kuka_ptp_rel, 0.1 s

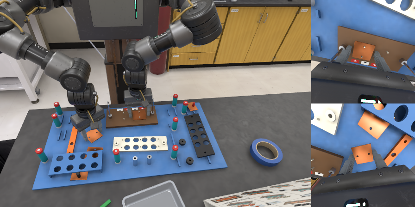R joints 94 14 -124 100 -57 -2 139, 487 -132 21, 0 0 -100, 59 -81 0, 54. L joints 95 2 -121 110 -61 -5 15, 409 62 34, 0 4 -100, 0 -100 -4, 68. Torso joints 840. Base. Camera 1005 12 662, -71 14 -69, 15 99 5

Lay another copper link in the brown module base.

R: PTP_REL {A1 0.32, A2 0.09, A3 0.18, A4 0.32, A5 -0.21, A6 0.16, A7 0.20}
R: GRIP(43.7)
L: PTP_REL {A1 0.37, A2 0.09, A3 0.23, A4 0.36, A5 -0.17, A6 0.24, A7 0.25}
L: GRIP(68.3)
